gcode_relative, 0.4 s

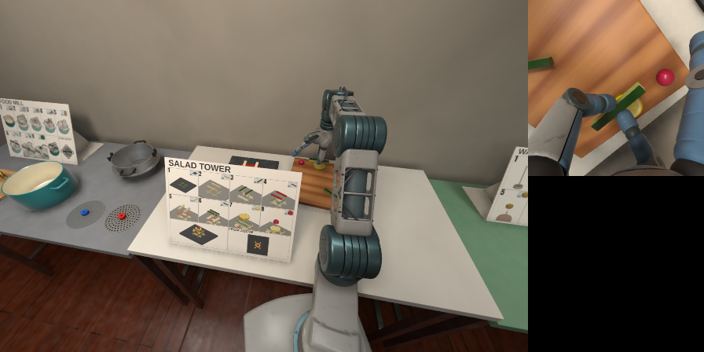R 665 -164 95, 0 0 -100, 94 -34 0, 9, tips 0 -13 157, 112 0 148, 0 14 157, -111 0 148. Base. Camera 21 153 669, 70 -8 -71, -12 -99 0

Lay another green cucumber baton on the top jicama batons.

G91 G1 X3.4 Y93.5 Z3.9 A-0.3 B-0.1 C0.9 S0.0
